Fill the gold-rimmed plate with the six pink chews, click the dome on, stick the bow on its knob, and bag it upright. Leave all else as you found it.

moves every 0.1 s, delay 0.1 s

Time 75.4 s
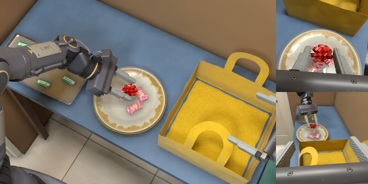C565 R558706335429537561559483579110e542669249 L495754374575565483478500402051e425658337

hold
L499499499
L499493499
L499487499
L499484500
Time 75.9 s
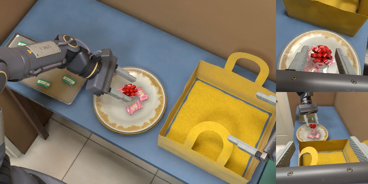C565 R558706335429537561559483579110e542669249 L495752374575565483478500402053e424658337

L499485500
L500490500
hold
hold
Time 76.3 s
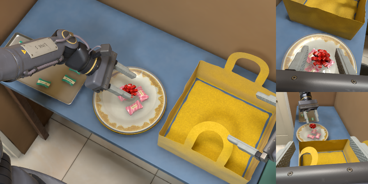C565 R558706335429537561559483579110e542669249 L495747374575565483478500402053e421656334

hold
L499499499500500500467
hold
hold
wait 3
